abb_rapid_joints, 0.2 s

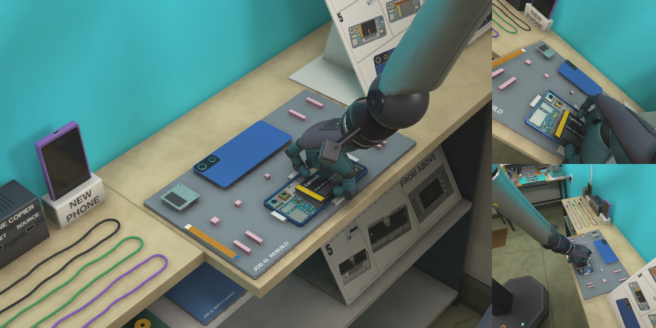R joints 31 65 18 100 -11 -16 -23, 571 -90 15, 0 -1 -100, 99 10 0, 30, tips 15 16 108, 16 78 108, 7 43 69, -10 41 61, -21 40 55. Torso joints 830. Camera -85 541 834, 61 -46 -64, -64 -76 -6
MoveAbsJ [31.1,64.6,18.0,100.4,-10.5,-16.4,-22.9], vmax, fine, tool0;
g_MoveTo 29.6;
Set_thumb [15.5,16.1,108.2];
Set_index [15.9,78.0,107.8];
Set_middle [6.6,43.4,68.6];
Set_ring [-10.3,41.0,61.1];
Set_little [-21.5,40.3,55.1];
Set_torso [830.0];

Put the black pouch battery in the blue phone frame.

MoveAbsJ [31.0,64.7,18.0,100.2,-10.5,-16.2,-22.9], vmax, fine, tool0;
g_MoveTo 26.8;
Set_thumb [15.1,17.6,108.1];
Set_index [16.0,75.9,107.1];
Set_middle [6.6,43.4,68.5];
Set_ring [-10.5,41.1,61.0];
Set_little [-20.8,40.0,55.5];
